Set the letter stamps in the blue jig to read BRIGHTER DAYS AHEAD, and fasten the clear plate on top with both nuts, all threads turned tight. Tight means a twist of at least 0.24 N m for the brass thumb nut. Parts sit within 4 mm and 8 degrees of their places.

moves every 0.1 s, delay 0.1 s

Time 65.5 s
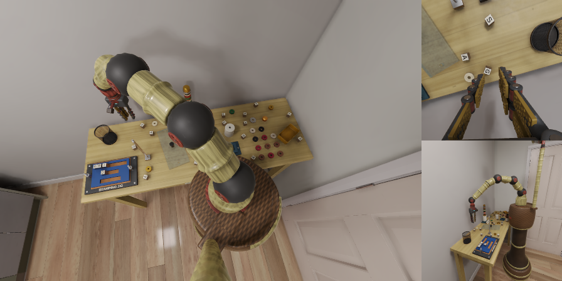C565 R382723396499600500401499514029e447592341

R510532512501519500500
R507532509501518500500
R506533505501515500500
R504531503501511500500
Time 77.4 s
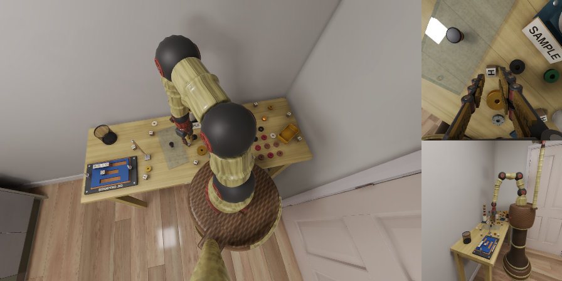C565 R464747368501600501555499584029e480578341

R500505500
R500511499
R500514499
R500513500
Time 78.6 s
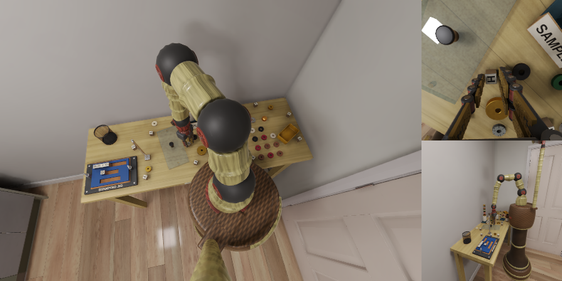C565 R464755368501600500555499584029e478585344

hold
hold
hold
hold
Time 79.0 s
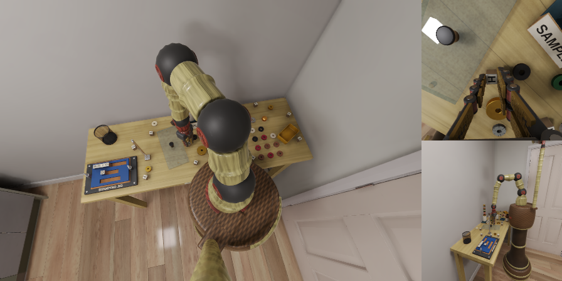C565 R464755368501600501555499584022e478585344

hold
hold
hold
hold
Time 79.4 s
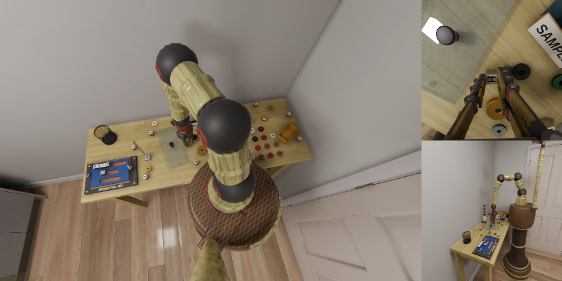C565 R464755368501600501555499584021e478585344

hold
R501491499
R499482499
R492468500
R482459499
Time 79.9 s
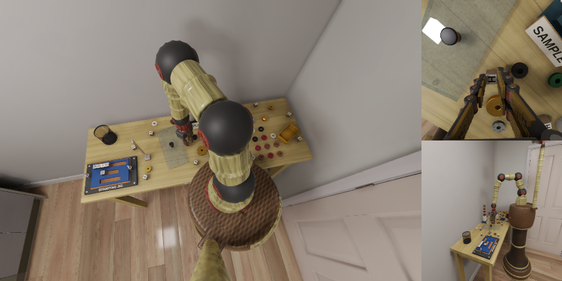C565 R463749368501600501555499584021e479580340

R466459500
R454466500499499500500
R447472500499495500500
R445474500500492501500
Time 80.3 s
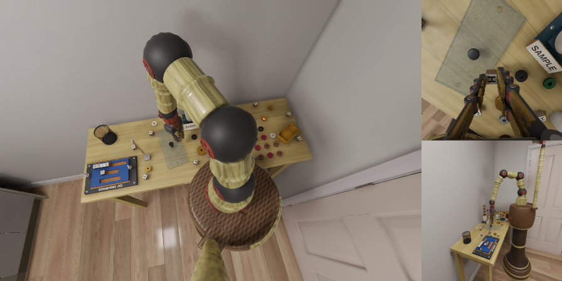C565 R446734369501600501553499585021e474571333

R445475499500490501500
R446475497500489501500
R447477495499488501500
R446479494499488501500
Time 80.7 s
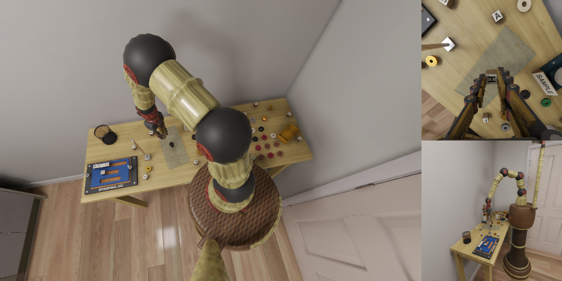C565 R424725367501600501539499592021e466569327

R444482493500488501500
R444485491500488500500
R444489488500489501500
R444492485500489501500
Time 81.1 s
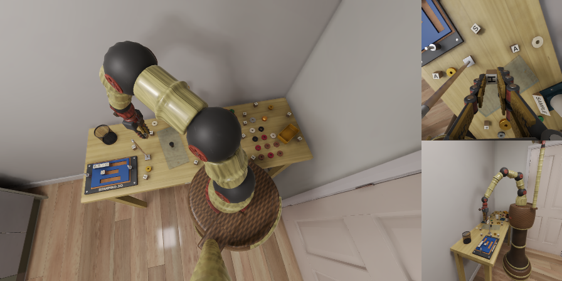C565 R401719364501600501523499597021e456571323

R446497481500488501500
R448501478500488501500
R451507473499489501500
R454510470499489501500
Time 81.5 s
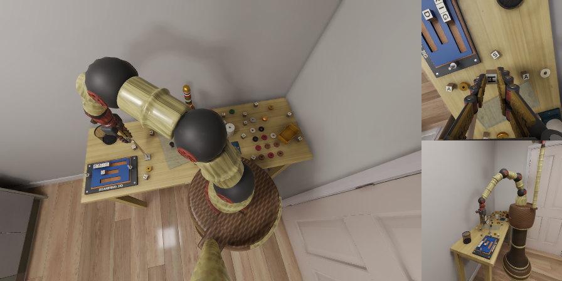C565 R378720355501600501507499600021e445578318

R457514467500488501500
R459516466500488502500
R462519464500489502500
R465522465500490501500
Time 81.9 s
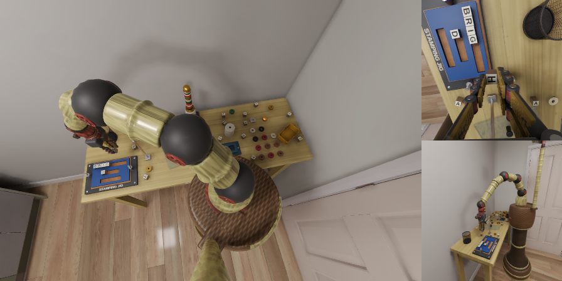C565 R363726343501600501492499600021e437585313

R475527472500492501500
R485530482499495501500
R496525493
R501515499
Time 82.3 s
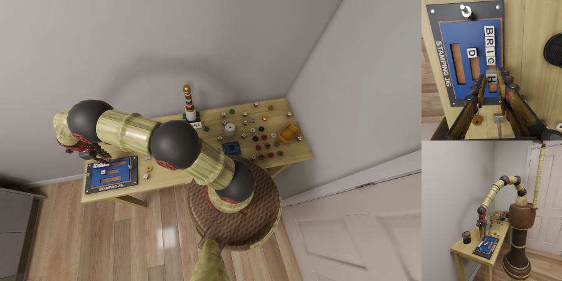C565 R353738333501600501482499598021e429597309

R503506502500500501500
hold
hold
hold
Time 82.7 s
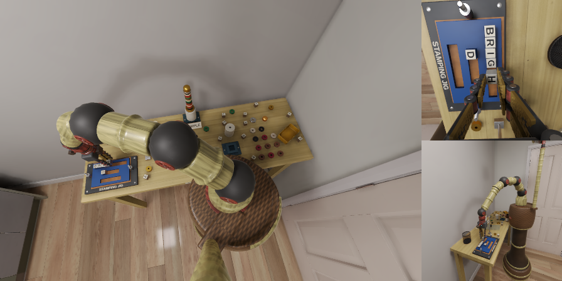C565 R353741332500600501482499598021e427600308

R501505500
R501511500
R503514500
R502511500
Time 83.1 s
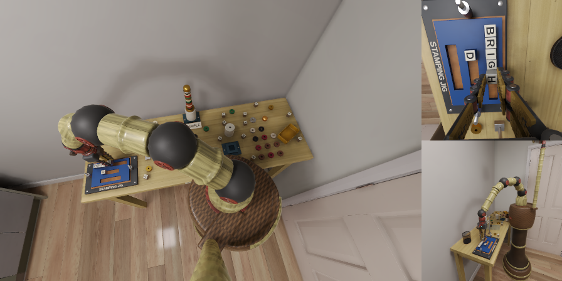C565 R352745333501600501482500598021e426603309

R502508500
R502506500
R501505500
R501505500
